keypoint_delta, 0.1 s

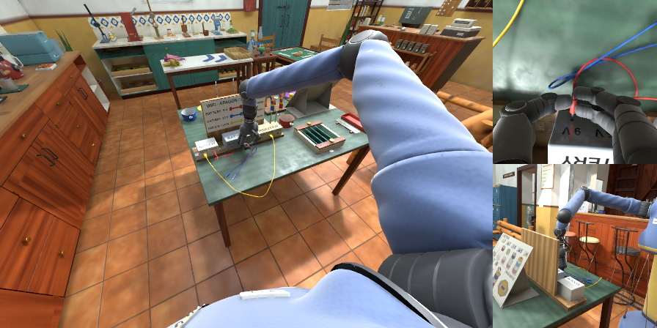R 13 659 787, -1 100 2, -90 0 -44, 1, tips 0 -15 159, 15 6 162, -15 11 161. Base. Camera 706, 0 72 69, 100 0 0

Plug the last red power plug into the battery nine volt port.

R500500499495499500504499504t500518488i500484489m500485491 B500500500
